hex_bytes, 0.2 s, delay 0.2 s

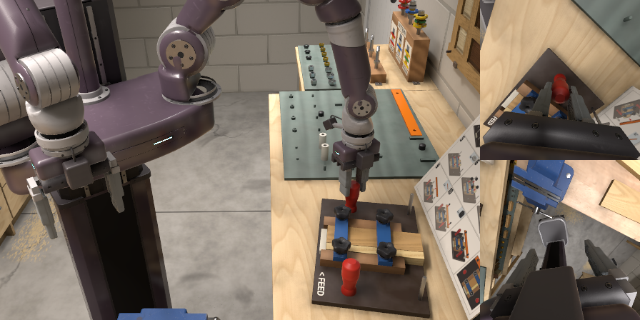R -258 468 591, 0 100 0, -84 0 -55, 94. L 232 692 938, 0 100 0, 92 0 38, 33. Base. Camera 1630, -2 54 84, 100 4 0

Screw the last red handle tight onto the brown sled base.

8008008008008008000007FA80A8008047FDC8AC26800800800
